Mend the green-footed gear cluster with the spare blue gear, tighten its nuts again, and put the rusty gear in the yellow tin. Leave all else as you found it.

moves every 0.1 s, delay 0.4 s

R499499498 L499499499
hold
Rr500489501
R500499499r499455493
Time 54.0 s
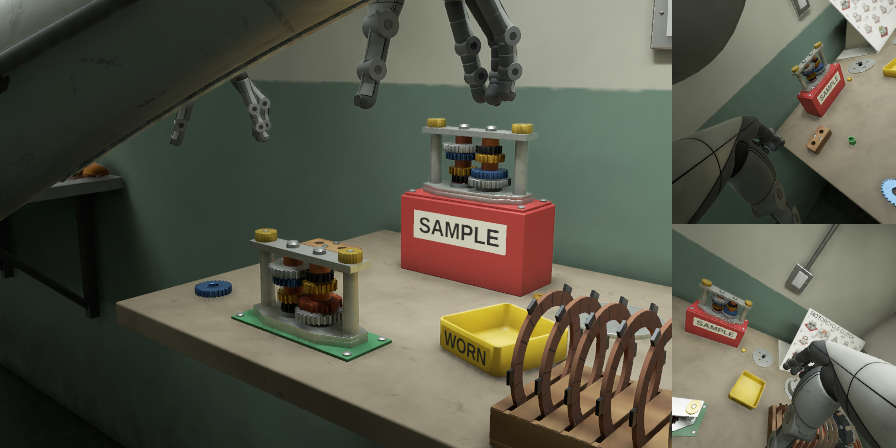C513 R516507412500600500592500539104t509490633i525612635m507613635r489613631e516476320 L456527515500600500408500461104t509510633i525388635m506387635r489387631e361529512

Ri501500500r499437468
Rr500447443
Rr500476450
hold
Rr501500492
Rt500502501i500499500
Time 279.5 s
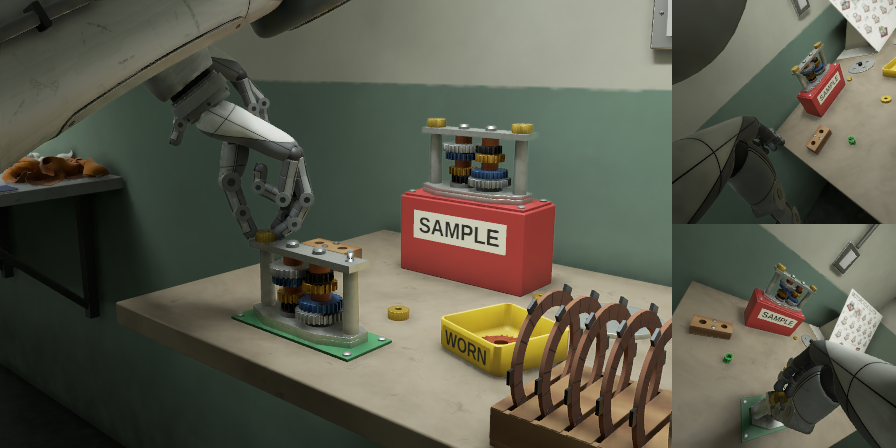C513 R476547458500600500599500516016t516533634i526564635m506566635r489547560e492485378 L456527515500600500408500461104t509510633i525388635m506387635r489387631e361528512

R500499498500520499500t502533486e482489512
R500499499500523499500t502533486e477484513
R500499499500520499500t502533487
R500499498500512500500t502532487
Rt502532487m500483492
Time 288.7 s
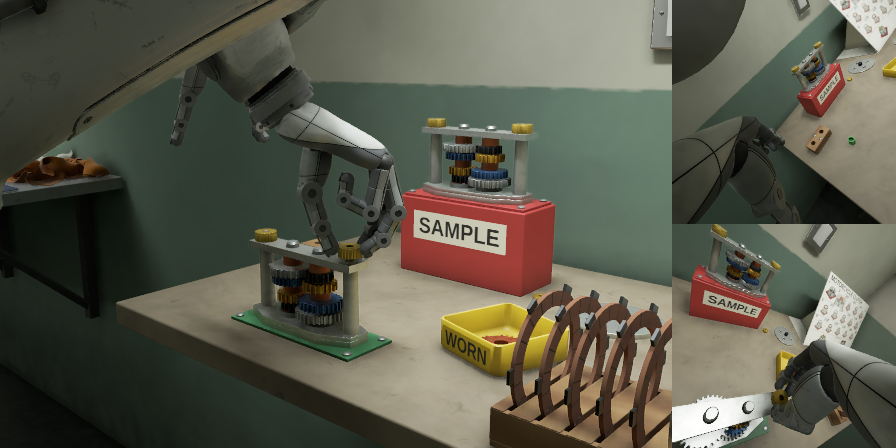C513 R500546435500600500599500510019t516533634i526568635m506568635r489547560e506476353 L456527515500600500408500461104t509510633i525388635m506387635r489387631e361528512

Rt499495500i500505500m500505499
R500499499t499493501i500508500m500509500r500498505
Rm500507501
Rt499496501r500499506
Rr500499506
Rr500499505
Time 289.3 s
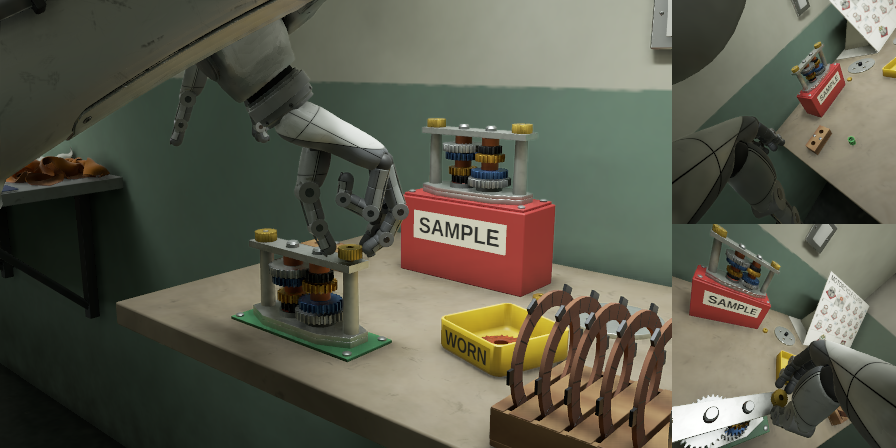C513 R500546435500600500599500510031t515528633i526574635m507575634r489546561e506476353 L456527515500600500408500461104t509510633i525388635m506387635r489387631e361528512

Rr500499504
hold
hold
R495499488
R490499479
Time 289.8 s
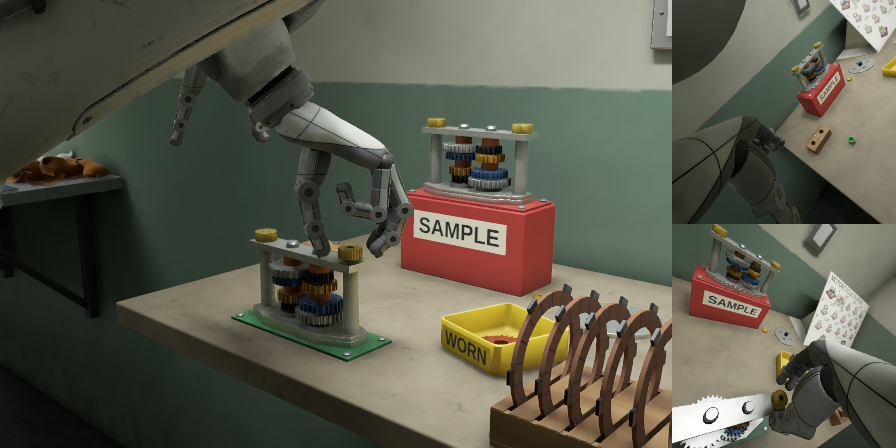C513 R500546435500600500599500510039t514523634i526578635m507579635r489544570e506476353 L456527515500600500408500461104t509510633i525388635m506387635r489387631e361528512

R485499480
R482499487
R480499499
R480499509i499493500
R484499518
R489500525i503492499
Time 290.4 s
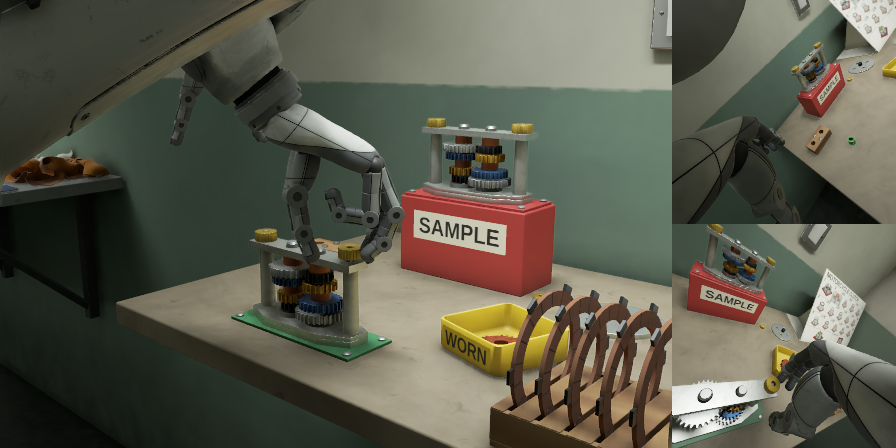C513 R496546429500600500599499510041t514523634i526582636m507579635r489544571e507475350 L456527515500600500408500461104t509510633i525388635m506387635r489387631e361528512

R497500528i504497500
R505500521i502500500
R514500513i501502500
R519500504i500503500m500504501
R520500494m500505502
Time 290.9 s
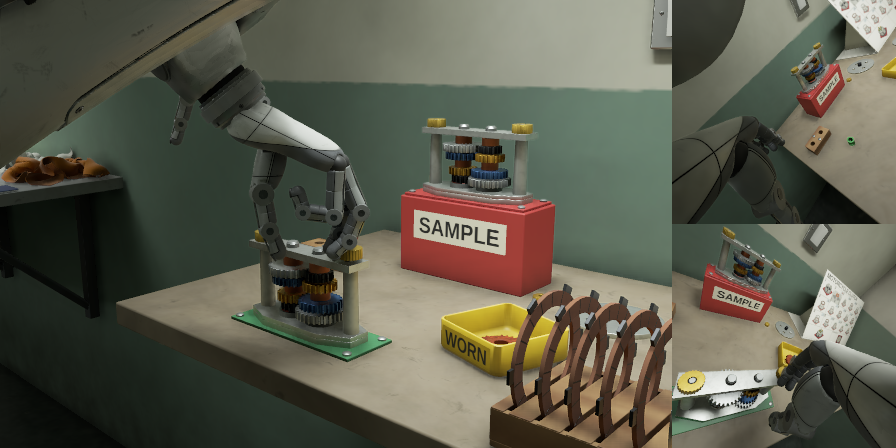C513 R488546435500600499600500509036t514523634i525575635m506575634r489544571e502475360 L455527515500600500408500461104t509510633i525388635m506387635r489387631e361528512

R517500485m500506502
R511500477m499505501
R504500474
R496499477m499499499
R490499481m500498500
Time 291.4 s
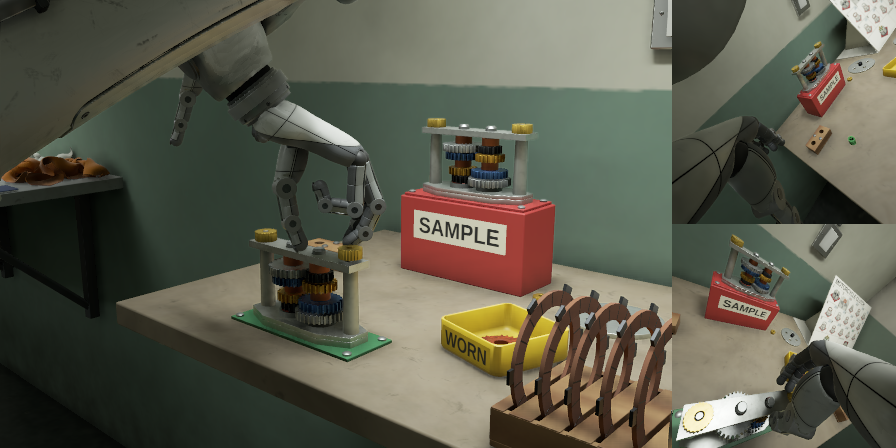C513 R496546439500600500599500511038t514524634i525577635m508578635r489544571e504476357 L456527515500600500408500461104t509510633i525388635m506387635r489387631e361528512

R483499489m500497500
R479499498i500495500m500498500
R481499509i500493499
R485499519i501492499
R491499525
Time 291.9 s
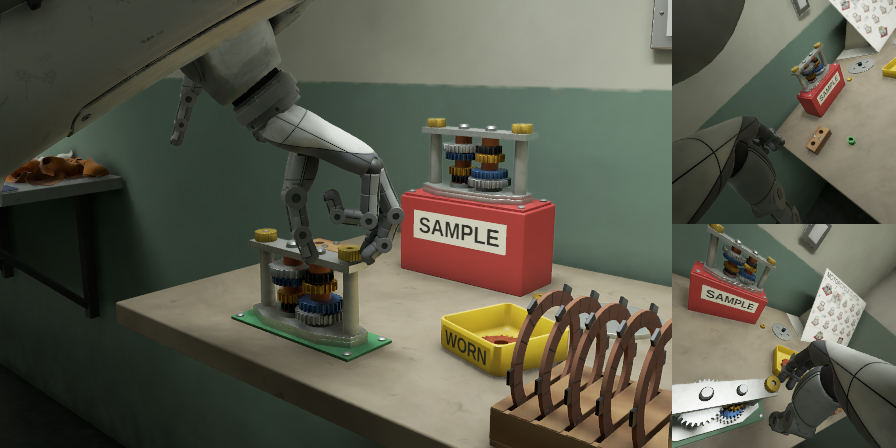C513 R496546428500600500599500510041t514523634i526582636m507580636r489544571e507474350 L456527515500600500408500461104t509510633i525388635m506387635r489387631e361528512

R497500523i502500500
R505500518i501502500
R514500513m501504501
R519500505i500502500m501505501
R522500496m501507502
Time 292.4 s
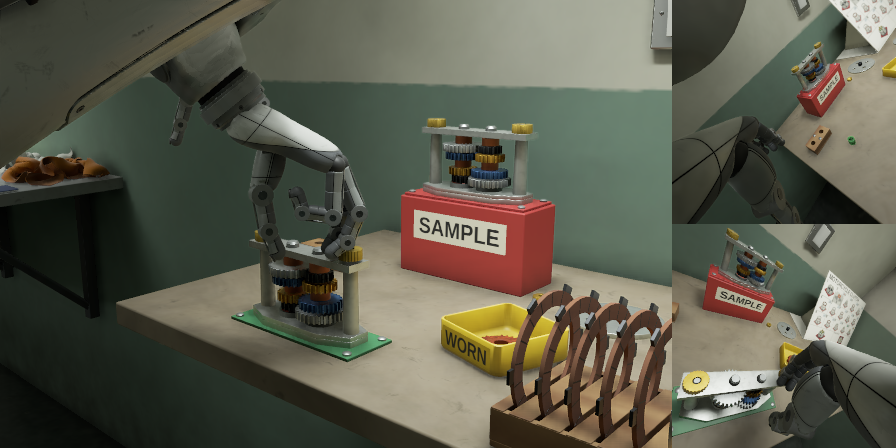C513 R488546435500600499600500510036t514523634i525575635m506575635r489544571e502475360 L455528515500600500408500461104t509510633i525388635m506387635r489387631e361528512

R522500486m500508502
R520500480m499507502
R511499485m499501500
Rm500498500
Rm500497499
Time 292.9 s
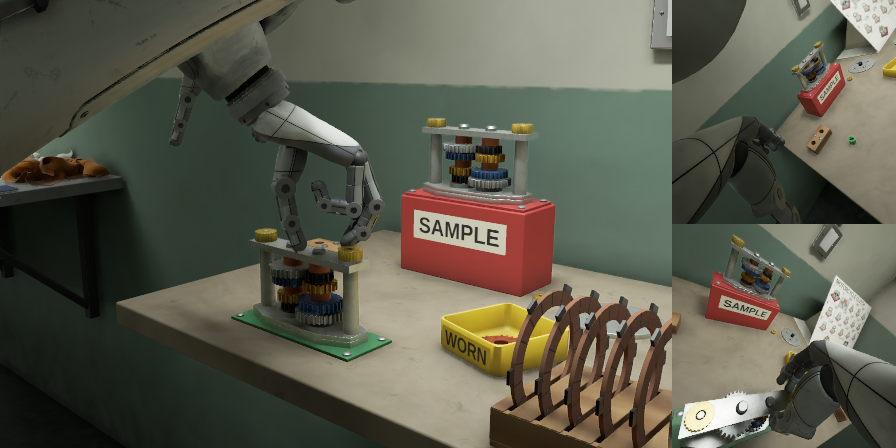C513 R496546439500600500599500510038t514524634i526577635m508577635r489544571e504477357 L456528515500600500408500461104t509510633i525388635m506387635r489387631e361528512

hold
hold
hold
hold
R494500489
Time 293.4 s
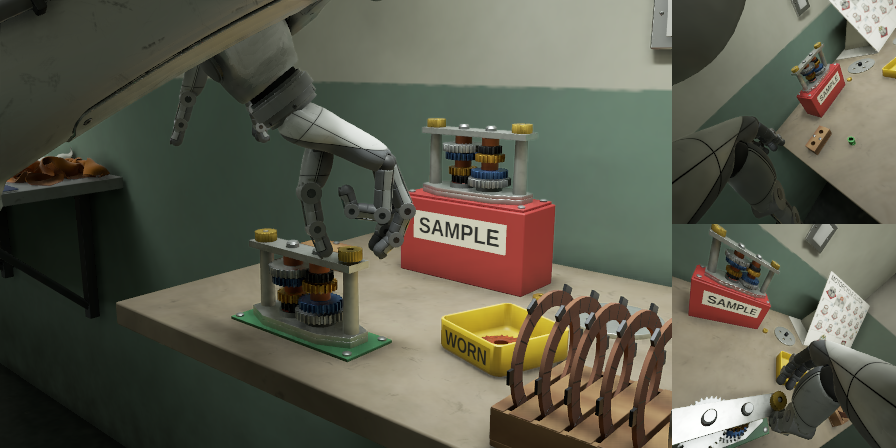C513 R500546435500600500599500510039t514524634i526578635m507579635r489544571e506477353 L456527515500600500408500461104t509510633i525388635m506387635r489387631e361528512

R489500480
R485499479
R483499486
R481499496i499496500
R480500506i499494500
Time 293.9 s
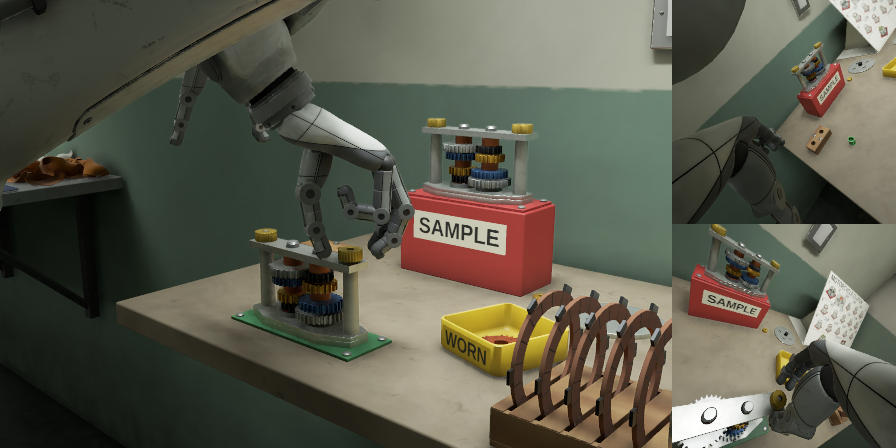C513 R499547432500600500599500510038t514523634i526578635m507578635r489544571e507476351 L456527515500600500408500461104t509510633i525388635m506387635r489387631e361528512

R483500515i500493500
R489500522i501495500
R495500523i502500500
R500500519i502501500
R508500515i501502500
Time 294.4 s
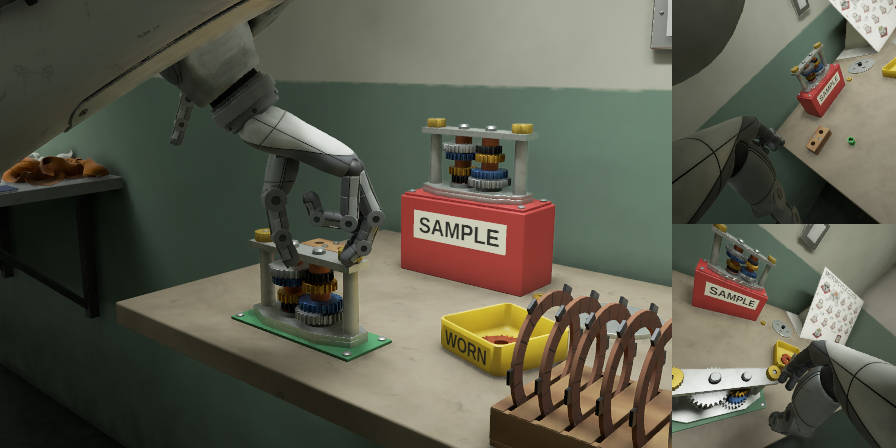C513 R490547428501600500600499509039t514523634i522578635m507578635r489544571e504474355 L456527515500600500408500461104t509510633i525388635m506387635r489387631e361528512

R516501511m501504502
R519501502m500506502
R520501493
R517500485m499508502
R511500478
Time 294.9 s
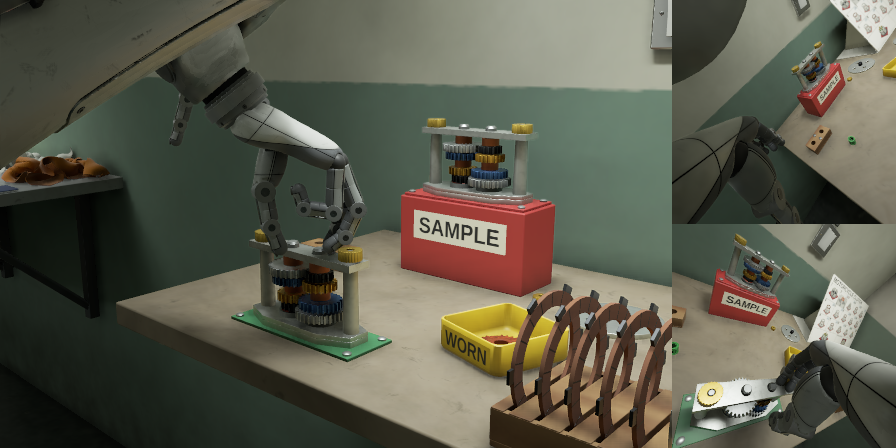C513 R490546440500600500599500510036t514523634i526577635m507574634r489544571e502476361 L456527515500600500408500461104t509510633i525388635m506387635r489387631e361528512

R503499477m499501501
R497499479m500498500
R491499482m500497499
R486499486
R482499494m500498499
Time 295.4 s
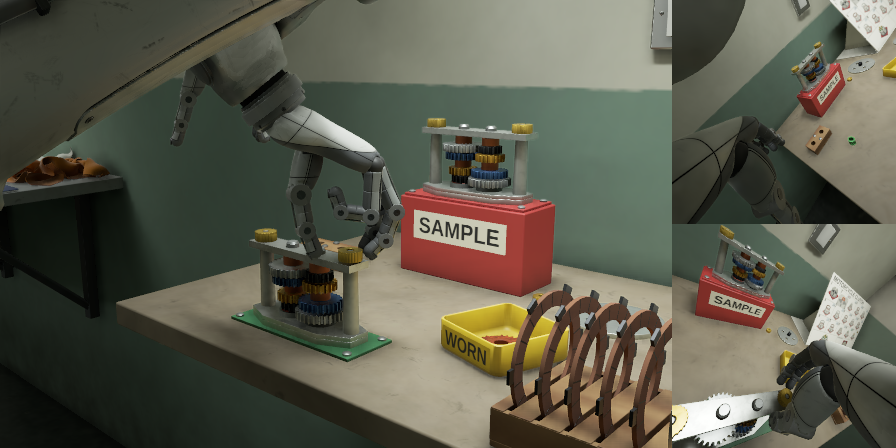C513 R498547434500600500599500510040t514524634i525578635m506582636r489544571e506476353 L456527515500600500408500461104t509510633i525388635m506387635r489387631e361528512

R481499501i500494499
R488499497i501492499
R500499491
R516500493i501498500
R525500500i500501500
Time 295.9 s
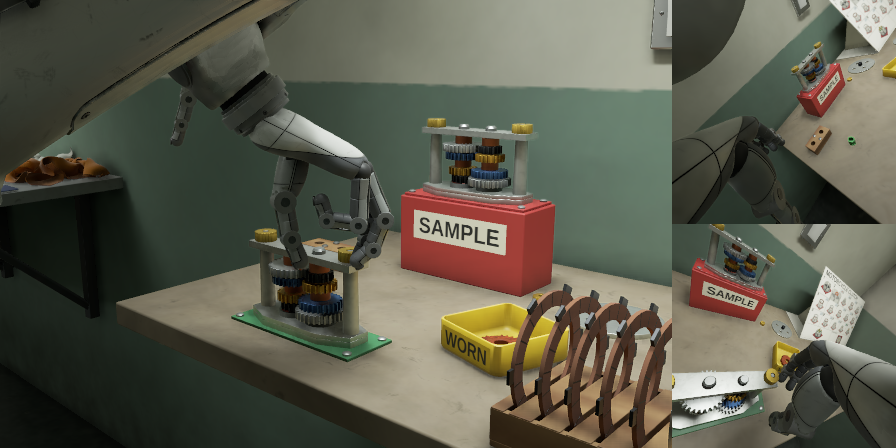C513 R492547427500600500600500510041t514523634i524582636m506578635r489544571e506474352 L456527515500600500408500461104t509510633i525388635m506387635r489387631e361528512

R517499508i500502500
R503499512i500502500
R491499504
R485499494
R482499495i500497500
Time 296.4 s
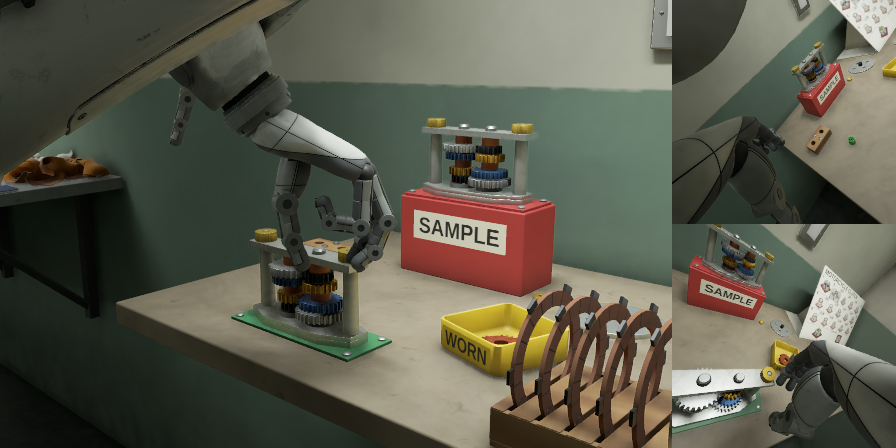C513 R498547426500600500599500510038t514523634i526576635m506578635r489544571e508475349 L456527515500600500408500461104t509510633i525388635m506387635r489387631e361528512

R481499500i500493500
R488499497i500492499
R499499491i501492499
R515500492i501496499
R524499499i501501500
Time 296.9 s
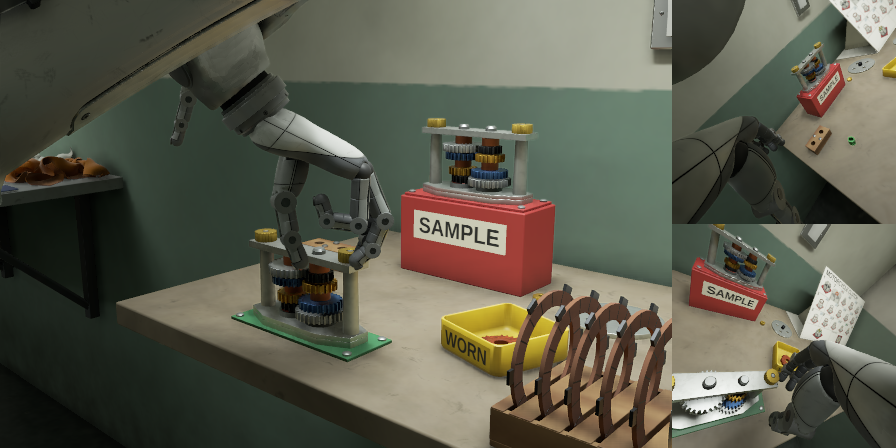C513 R494547427500600500600500510042t514523634i525584636m506578635r489544571e507475351 L456527515500600500408500461104t509510633i525388635m506387635r489387631e361528512

R517499508
R503499512
R491499504
R485499494i500501500
R481499495
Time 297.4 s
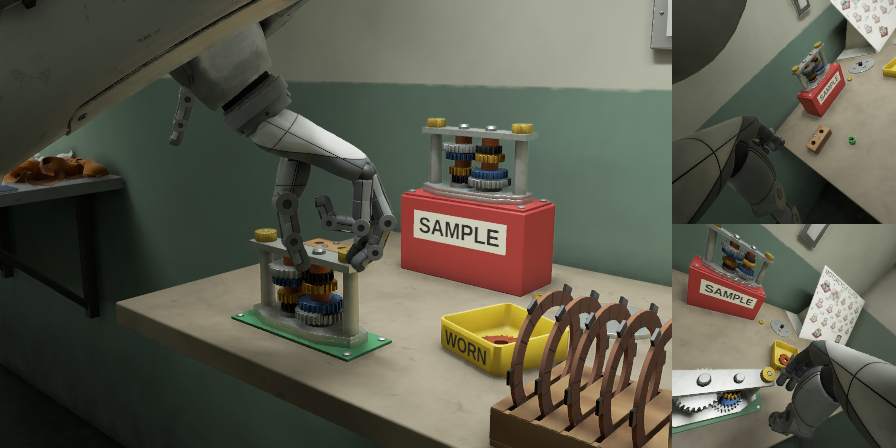C513 R498547426500600500599500510038t514523634i526576635m506578635r489544571e508475349 L456527515500600500408500461104t509510633i525388635m506387635r489387631e361528512

R480499500i499493500
R488499497i500491499
R499500490i501491499
R514500492
R525499499i501500500
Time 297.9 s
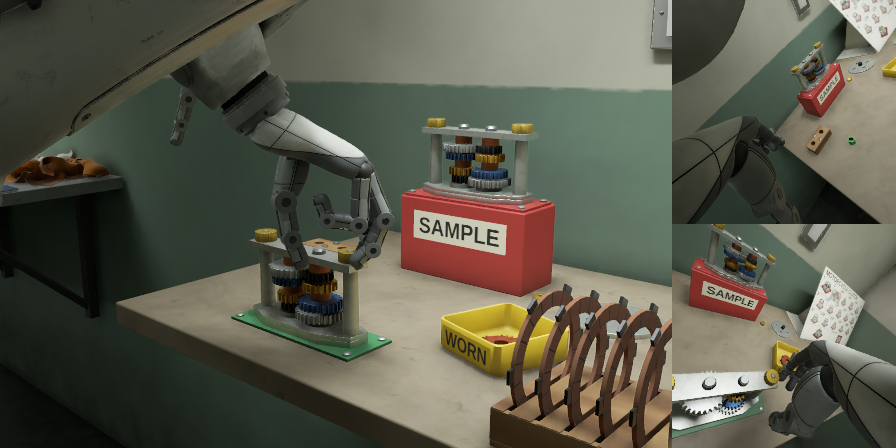C513 R493547427500600500600500509041t514523634i525584636m506578635r489544571e506475352 L456527515500600500408500461104t509510633i525388635m506387635r489387631e361528512

R517499508i500502501
R503499512i500503501
R491499504
R485499493
R482499494
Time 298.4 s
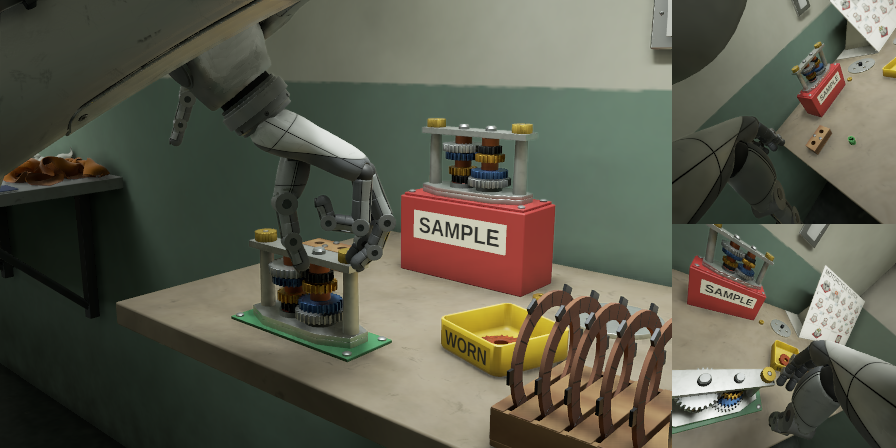C513 R498547426500600500599500510037t514523634i526576635m506578635r489544571e508476349 L456527515500600500408500461104t509510633i525388635m506387635r489387631e361528512

R481499500i500492499
R488499496i500489498
R497499490i501485498
R513499493i501490498
R525499502i501500500
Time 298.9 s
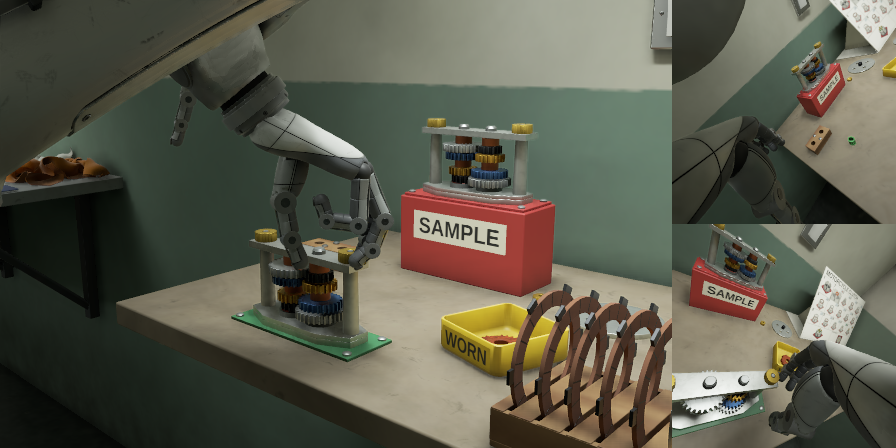C513 R493547427500600500600500510043t514523634i525588636m506578635r489544571e506475352 L456527515500600500408500461104t509510633i525388635m506387635r489387631e361528512

R523499517i500503501
R513500528i500504501
R504500521
R500499507
R500498499501500500500
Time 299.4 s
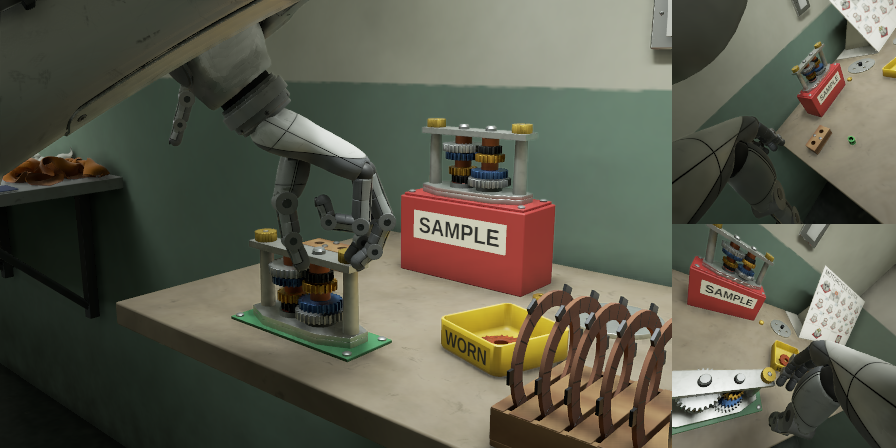C513 R498547427500600500599500510037t514523634i526575634m506578635r489544571e508476350 L456527515500600500408500461104t509510633i525388635m506387635r489387631e361528512

hold
hold
hold
hold
hold
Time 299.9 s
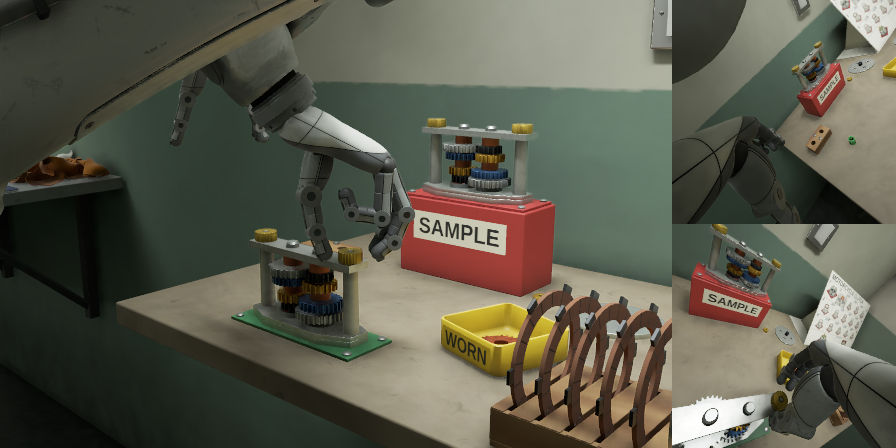C513 R500547435500600500599500510038t514524634i526578635m506578635r489544571e507477353 L456527515500600500408500461104t509510633i525388635m506387635r489387631e361528512

R499499499500482500500t501504500i500497500m500497500
R499499499500463500500t500505499i500499500m500499500
R500499498501456500500t501515497i499494499m500494499r500500498
R500499498501459500500t500501500i500498500m500498500r500499500
R499499498501474500500t500505499i500497500m500497499r500500499
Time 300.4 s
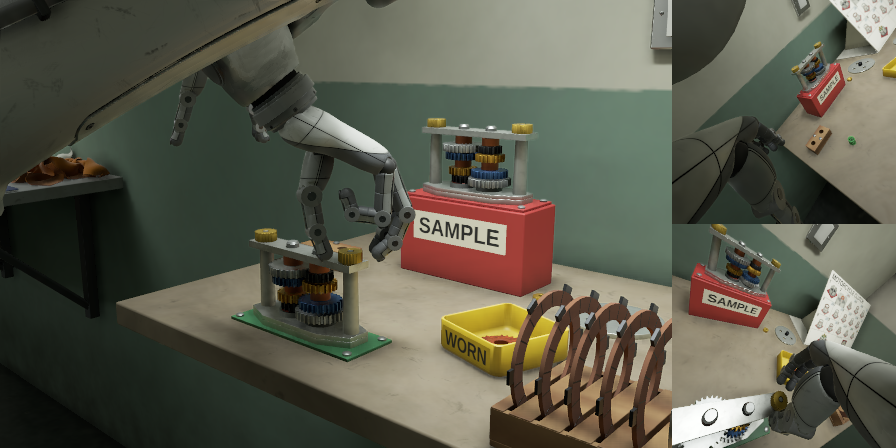C513 R500547435500600500599500510038t514524634i526578635m506578635r489544571e507477353 L456527515500600500408500461104t509510633i525388635m506387635r489387631e361528512

Rt501515496i499494499m500494498r500500498
Rt499497501i500500501m500500501r500500501
Rt499496501i500501501
R501499500i501499501m500499502
Ri500494500m500495500
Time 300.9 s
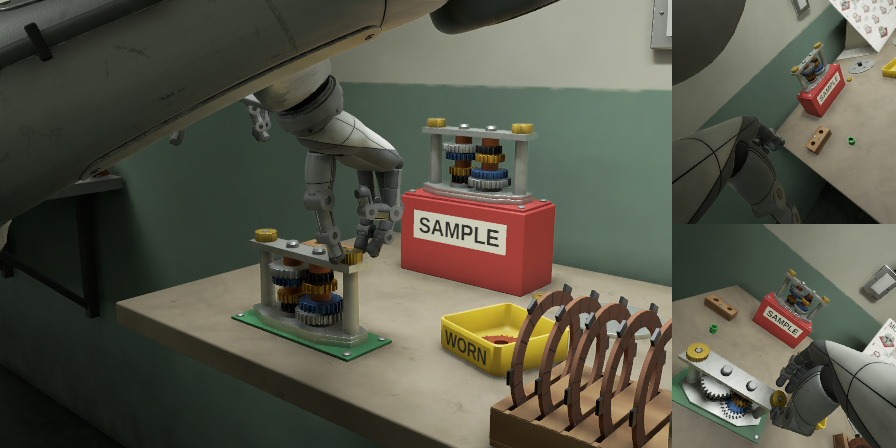C513 R500547434500600500573500569026t515531634i526573635m506573634r489543570e516482337 L456527515500600500408500461104t509510633i525388635m506387635r489387631e361528512

Rm500494500
Ri500494500m500494500
Ri500494500m500495500
Ri500496500m500494500
Rt501509498i499496498m500496498r500500499
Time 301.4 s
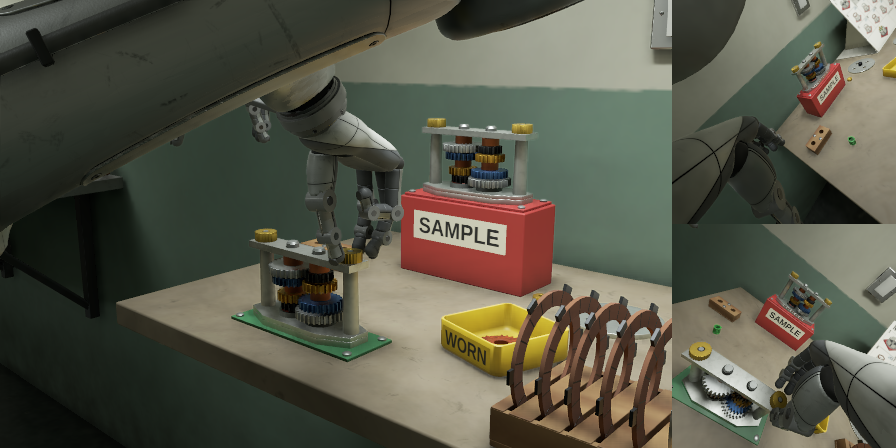C513 R500547435500600500572500569024t515528634i525568636m506569635r489543572e516483337 L456527515500600500408500461104t509510633i525388635m506387635r489387631e361528512

Rt502522494i498491496m500491495r500500497
Rt503532488i497485493m499486491
Rt503533487i497483493m499485491r500500497
Rt503532488i497482493m499484492r500500497
Rt503532488r500500497
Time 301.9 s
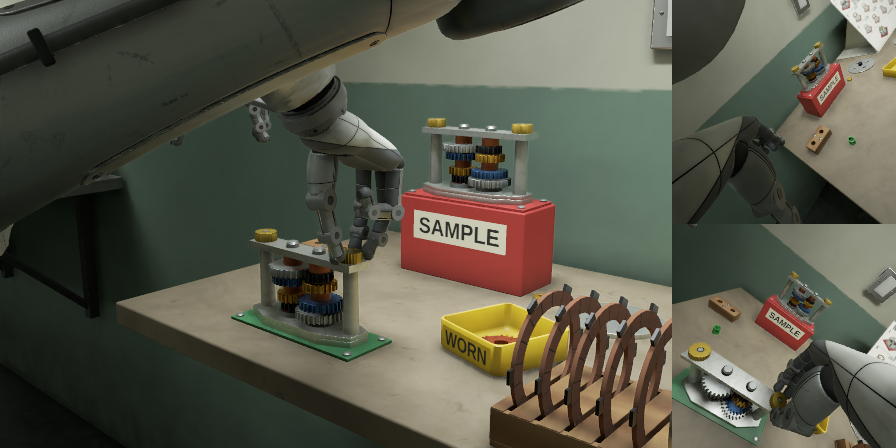C513 R501547435500600500573500569018t515530634i525564635m507564636r489543570e516482337 L456527515500600500408500461104t509510633i525388635m506387635r489387631e361528512

Rt503532487r500500497
Rt503532487r500501497
R499498499500502500500t503532487r500501497
R499499499500517500500t503532487r500501497
R499499499500532500500t503532488
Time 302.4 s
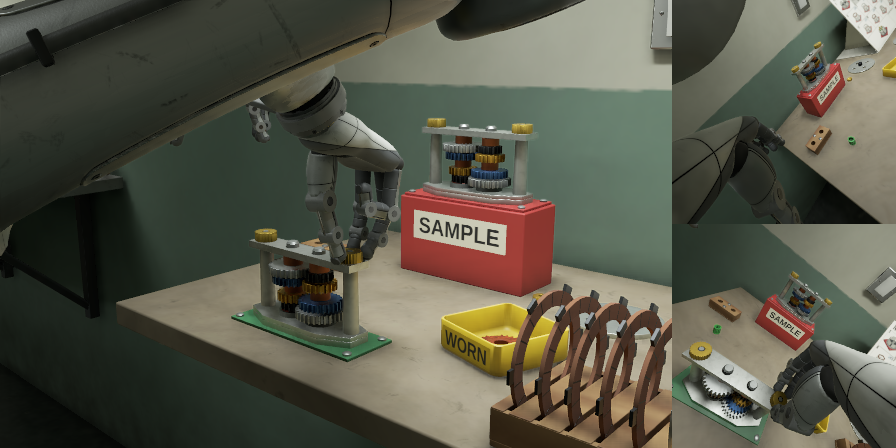C513 R500547435500600500572500569016t515532634i526563635m506564635r489543566e516483337 L456527515500600500408500461104t509510633i525388635m506387635r489387631e361528512

R499499499500539500500t502532488r500501498
R499499499500541500500t502532487
R499499499499541499500t502532487r500502499
R499499499499539499500t502532487
R499499499500525499500t502532487
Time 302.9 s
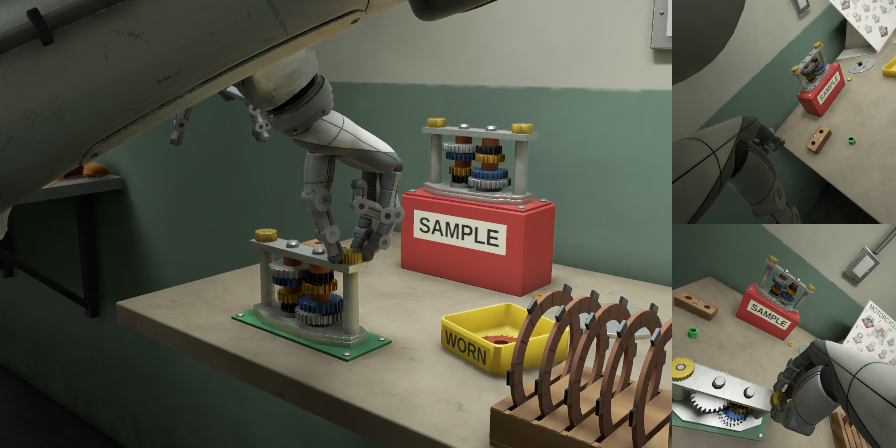C513 R500547435499600501593500536016t515532634i526564635m506564635r489545561e511479346 L456527515500600500408500461104t509510633i525388635m506387635r489387631e361528512

Rt502531488i496484494m500483492
R499498497500502500500t502531488i496485494
Rt502531488
R499499498500503500500t502531488
R499499498500511500500t502531488e491496509
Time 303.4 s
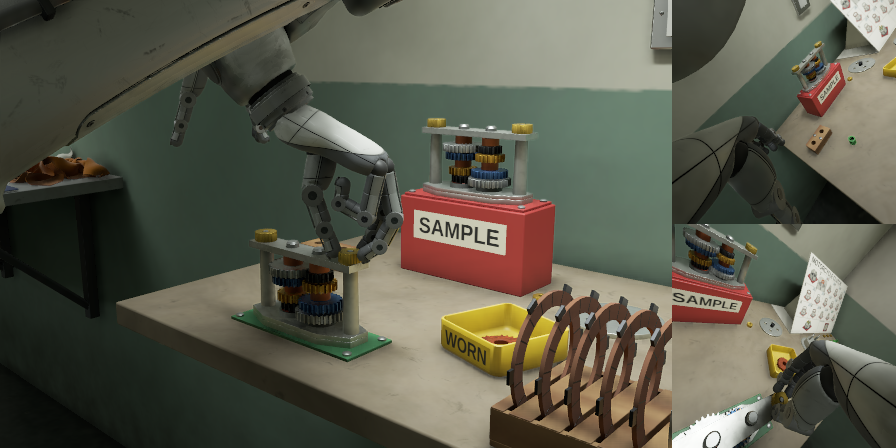C513 R500547435500600500599500486015t516532634i526562635m506565635r489547560e504478359 L456528515500600500408500461104t509510633i525388635m506387635r489387631e361528512

R499499498500519500500t502531488m498481491e484492515
R499499498500523500500t502531488e483494518
R499499497500522500500t502531488i497486494m498480490e483494517
R499499496500514500500t502530488
R498499496500506500500t502531488i497488495
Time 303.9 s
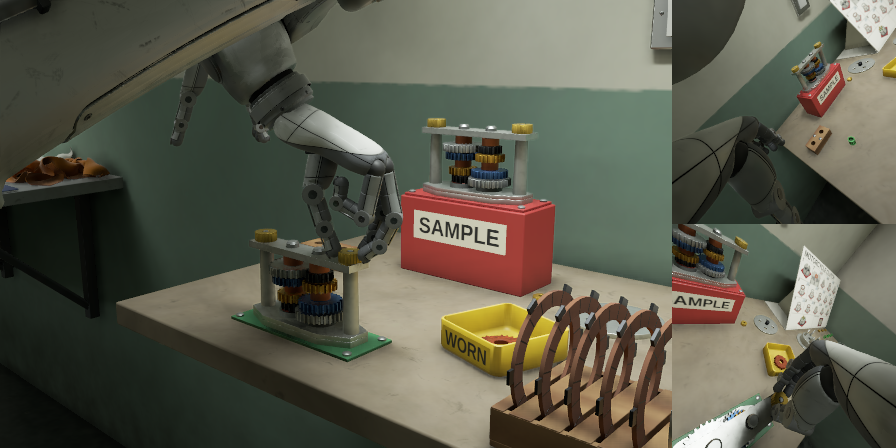C513 R501547435500600501596500472015t516532634i526562635m508566636r489547560e501476362 L456527515500600500408500461104t509510633i525388635m506387635r489387631e361528512

Rt502531488i497489495m496479489
Rt502531488
Rt501524492i498492497m498483493
R498499495499502500500t500508498i499497499m502494498
Rt500499500i499500500m503501500
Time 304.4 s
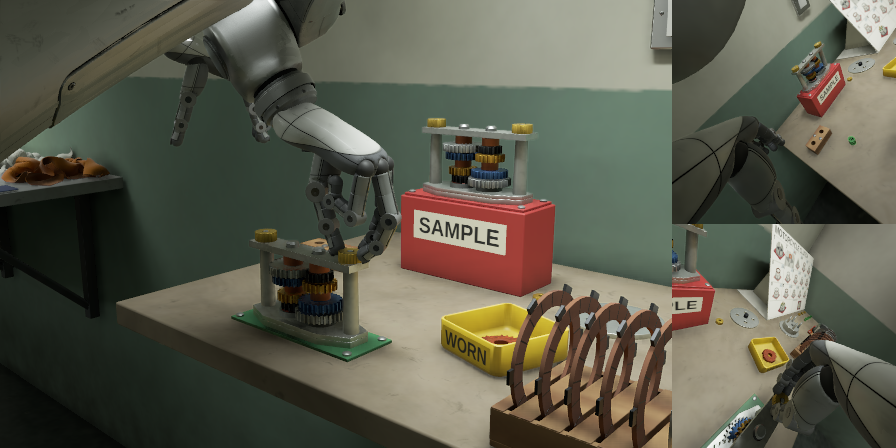C513 R501547435500600501588500453015t516533634i526560635m508567636r489547560e497474366 L456527515500600500408500461104t509510633i525388635m506387635r489387631e361528512

Rt500499500i499500500m501501500
R499500497500500500500i499500500m501501500
Rt500500499i500500499m501501500
Rt500498500i500501499m502503500
Rt499495500i500508499m501506500r500499503
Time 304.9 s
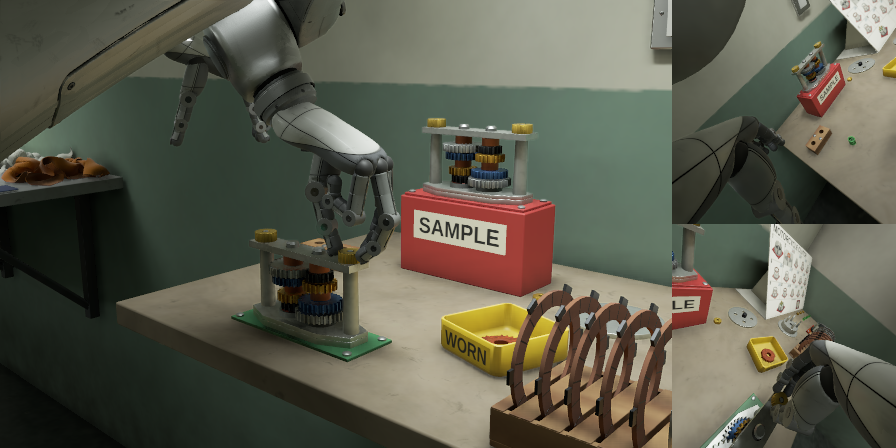C513 R501547435500600500588500452019t515531634i526563636m508568636r489547560e496474366 L456527515500600500408500461104t509510633i525388635m506387635r489387631e361528512

Rt499493500i500512499m499506499r500499506
Rt499496500i499512500r500499506
R499498499t500500501i499505500m498501499r500499506
R499491499t500503501i499500501r500498505e496495500
R499483497500499500500t500499500i500502501m499503500e493486497
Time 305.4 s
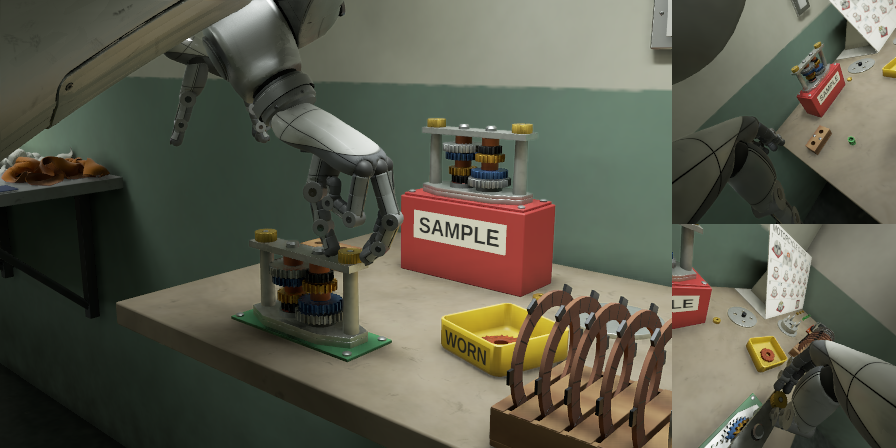C513 R500547434500600500588500452030t515526634i526570635m509574636r489546563e496474366 L456527515500600500408500461104t509510633i525388635m506387635r489387631e361528512

R496477490500494500500t499495500i500506501m500507500r500499502e496480487
R492475481500488500500t499491499i500509500m500510500
R490475473500486500500t498490500i500510500m500510500
R489477469500486501500m500507500
R488480467500486501500
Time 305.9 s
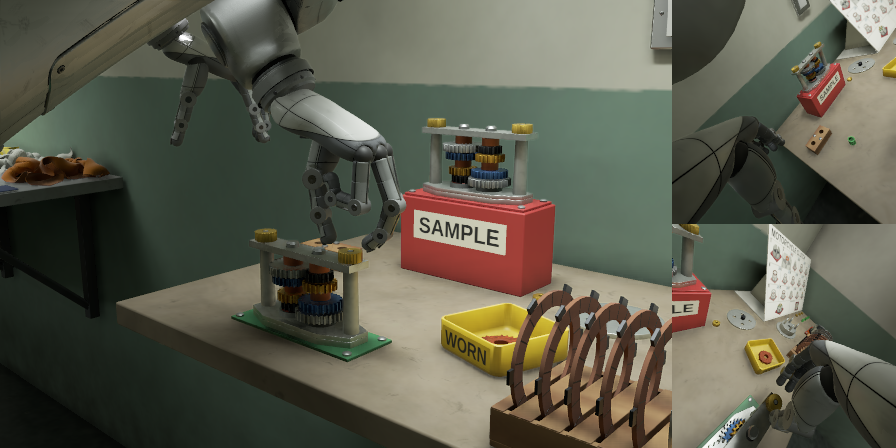C513 R500543434500600500588500453036t514525634i526577636m507577635r489544570e495471365 L456527515500600500408500461104t509510633i525388635m506387635r489387631e361528512

R487483468500486500500
R488489472499486500500
R491496477499487500500
R495499486500492501500
hold
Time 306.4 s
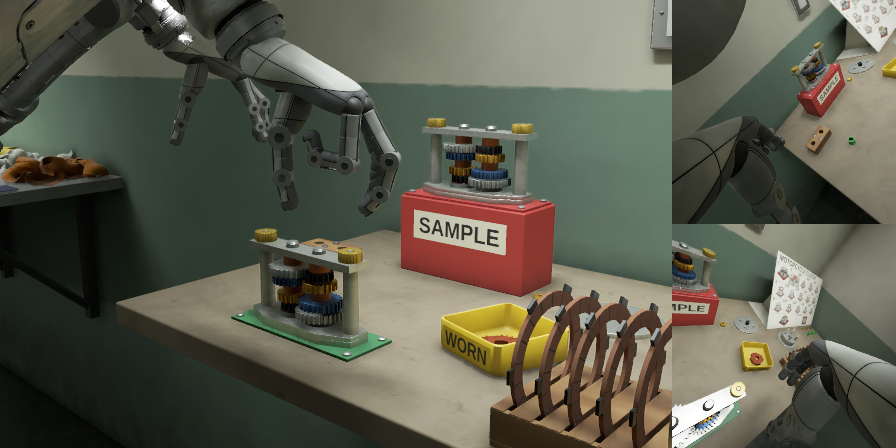C513 R494531419500600501598500478058t513514634i526588636m507588635r489543571e497460348 L456527515500600500408500461104t509510633i525388635m506387635r489387631e361528512

hold
R499500500499500500500
hold
R500499498
hold
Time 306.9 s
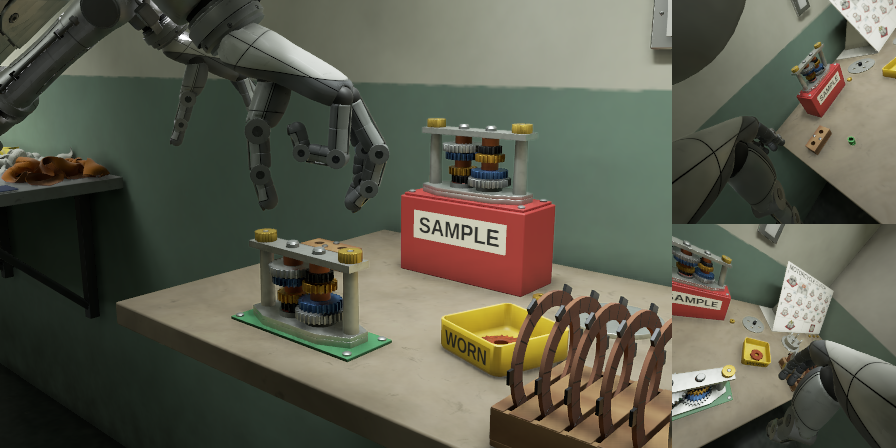C513 R491529412500600501600500493058t513514634i526588636m507588635r489543571e500457337 L456527515500600500408500461104t509510633i525388635m506387635r489387631e361528512

hold
hold
hold
hold
hold
